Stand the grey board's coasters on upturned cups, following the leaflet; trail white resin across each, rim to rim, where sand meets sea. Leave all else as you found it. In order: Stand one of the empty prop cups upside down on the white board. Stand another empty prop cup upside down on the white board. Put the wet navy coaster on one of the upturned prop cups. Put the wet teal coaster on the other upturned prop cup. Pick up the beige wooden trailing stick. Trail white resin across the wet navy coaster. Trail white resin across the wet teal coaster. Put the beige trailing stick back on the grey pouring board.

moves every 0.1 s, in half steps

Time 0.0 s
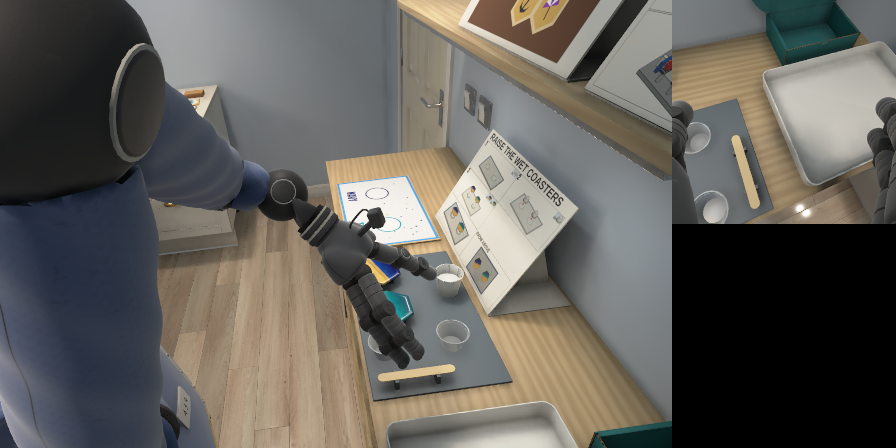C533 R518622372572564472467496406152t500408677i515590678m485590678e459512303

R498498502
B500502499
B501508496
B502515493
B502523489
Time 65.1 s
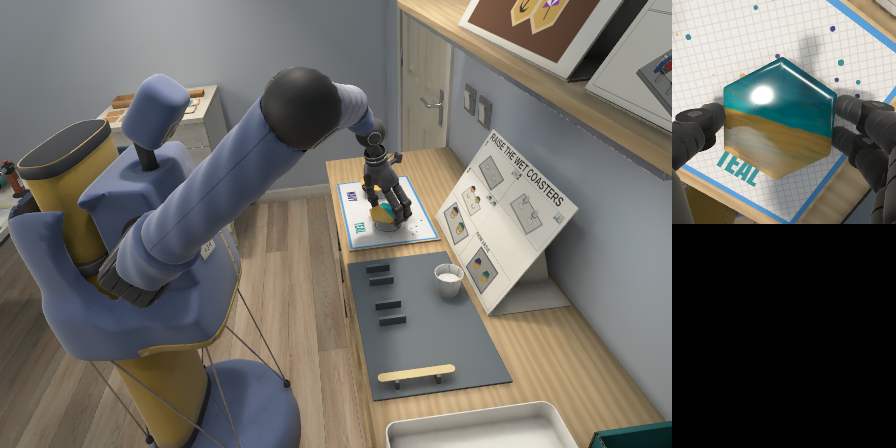C533 R522673522517598512558500418091t500438676i515552678m485552678e480554412

R498498502
hold
R500498502
hold
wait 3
R499498504t500509501i500493500m500494500
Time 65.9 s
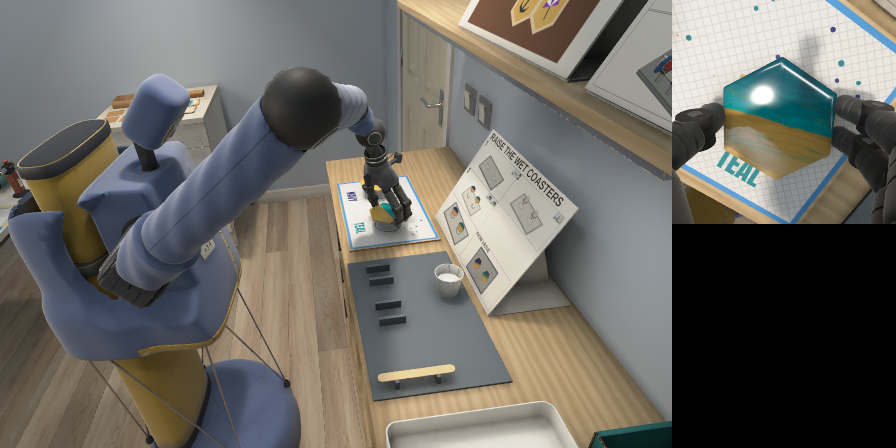C533 R522673522517598512558500418091t500438676i515552678m485552678e480554412

Rt500501503i500502502m500502502
Rt500485504i500521504m500519504
Rt500476502i500529502m500534501
Rt500474498i500532498m500529499
hold
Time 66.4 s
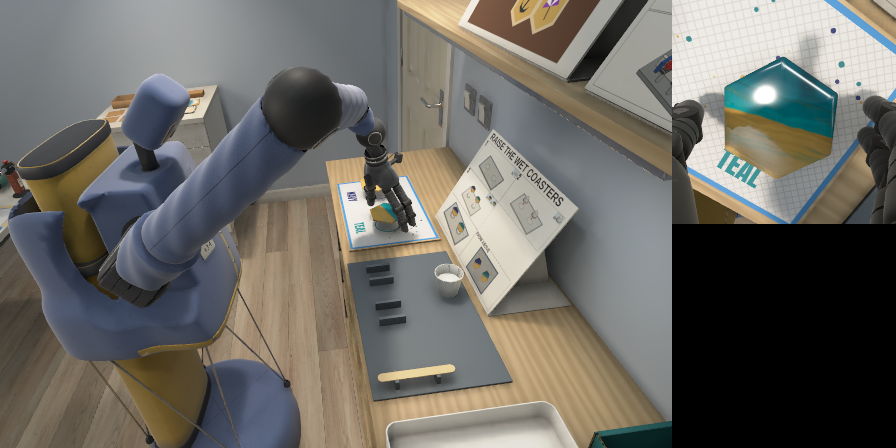C533 R522673523517598512558500418142t500416679i515580681m485581681e480554412

Rt500492497i500511497m500509497
Rt500497499
Rt500497499m500504499
R498490502t500508500i500492500m500492500
R498478502t500512500i500488500m500488500
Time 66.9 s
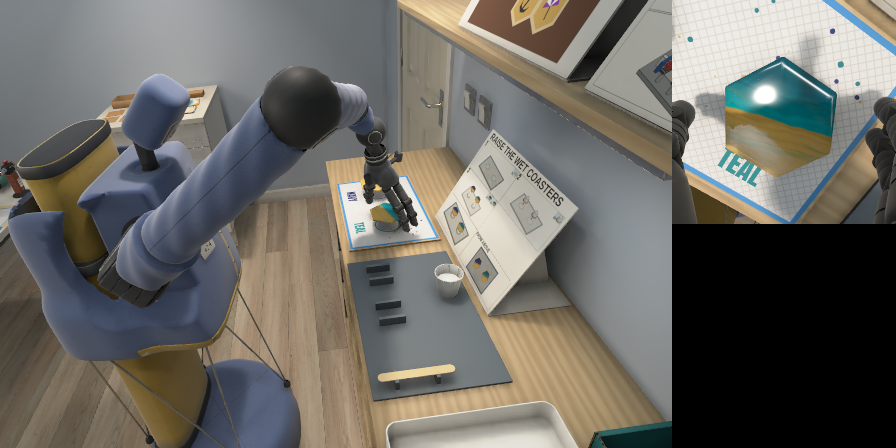C533 R522671523517598512558500418150t500413677i515585679m485585679e480554412

R498460498i500489500m500488500
R500440488500502500500t500509499i500490499m500490499
R508440463500506502500t500507500i500489500m500489500e468478467
R515456428499510504500t500506500i500489500m500489500e469488444
R520474402499512506500t500506500i500488500m500488500e474502427
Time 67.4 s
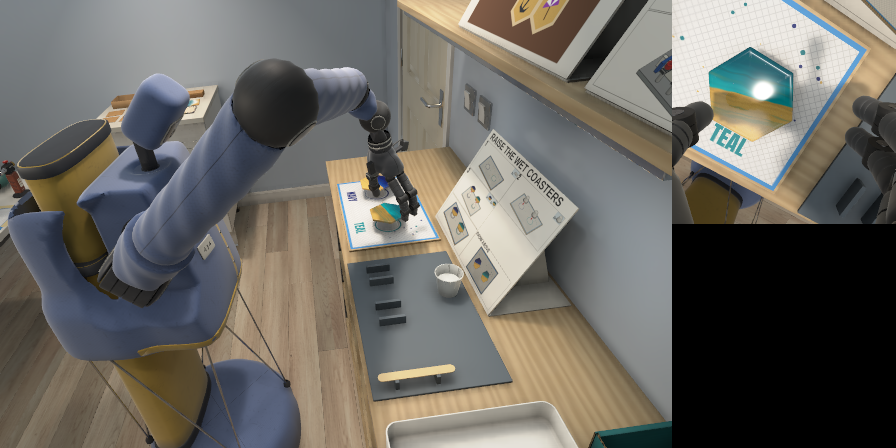C533 R524659513516598511554501416121t500426677i515569678m485569678e472549403

R524484393498512508500t500507500i500489500m500488500e475508423
R523488388496512507500t500507500i500489500m500488500
R519492388496514507500t500508500i500489500m500488500
R517494387496514507500t500508500i500488500m500488500
R515496387497512505500t500509499i500488497m500488494e468510438
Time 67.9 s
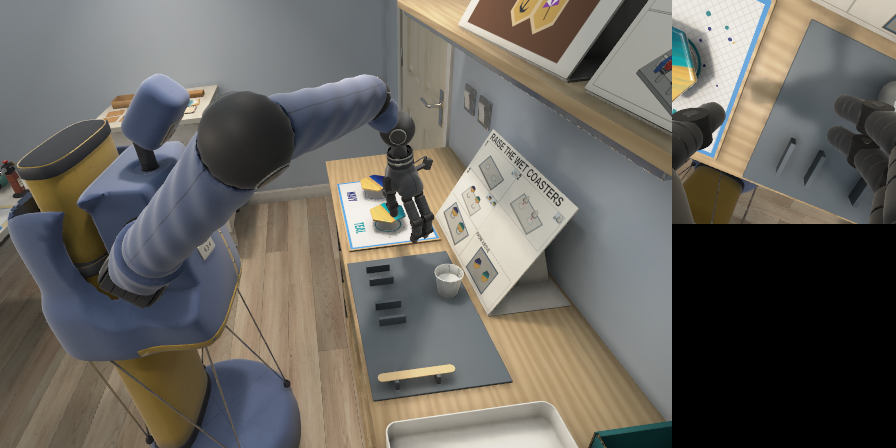C533 R530657479510599509543504410090t500438677i515551678m485549678e464552381

R515498387495512505500t500509500i500488492m500488489
R511500388495514505500t500510500i500488486m500487483
R511502388494514507500t500510500i500488485m500489487
R509502386494512507500t500511494i500490489m500490492e470514449
R505504387495512505500t500512489i500490495m500490498e467512450
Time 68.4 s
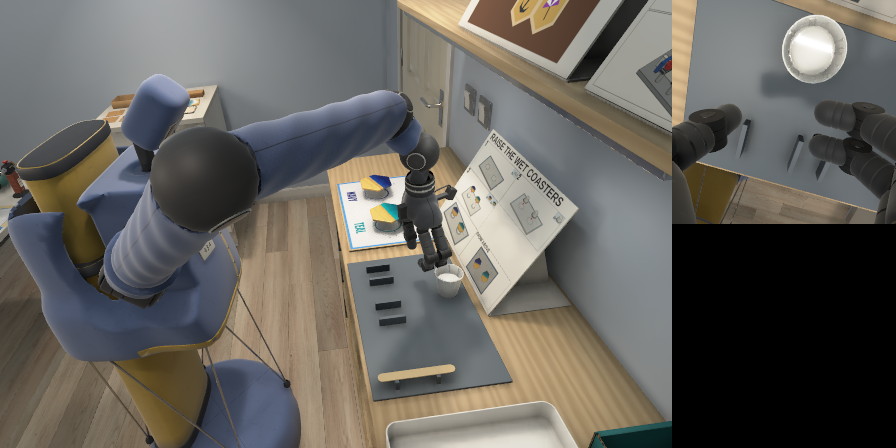C533 R533658450505600506532504405058t500452676i515533662m485532660e455556364

R501504386495514505500t500512484i500491499m500488500e467514450
R501506386495514505500t500512487i500488500m500490500e469516455
R499508387495512505500t500509492i500495500m500495500e472518459
R497510389494512507500t500507497i500494500m500497500e474518460
R495512387492514507500t500506500e475520462
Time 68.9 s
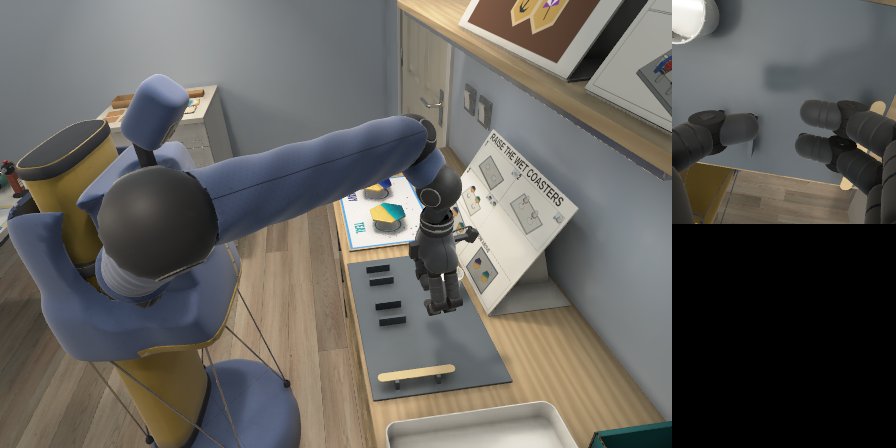C533 R533660418500600504520504402030t500469659i515521660m485520660e445561350

R495516389493514505500t500505500e475520464
R490520390493514505500t500508500e475522464
R491526406495510505500e484524468
R494538431495508503500t500506500e495526474
R496540460t500500499i500499499m500498499
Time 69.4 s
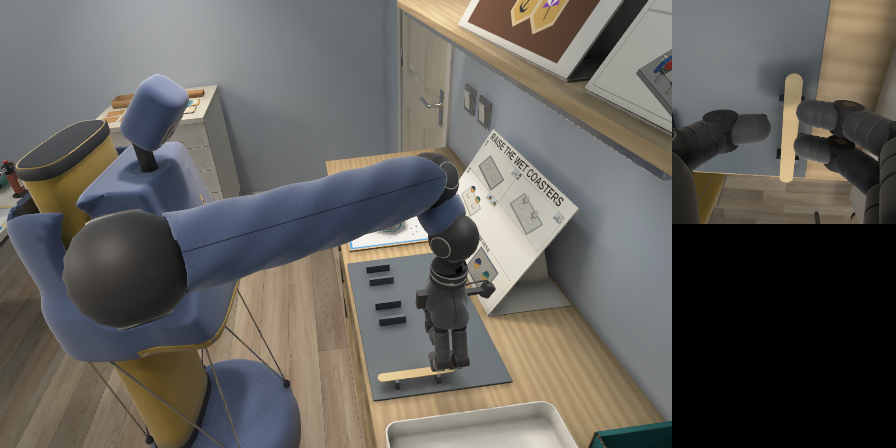C533 R531668391496600501509502400019t500478659i515519660m485519660e438567341

R497534485496502501500t500502500i500500499m500500499
R496520499t500501500
Ri500501500m500501500
hold
hold
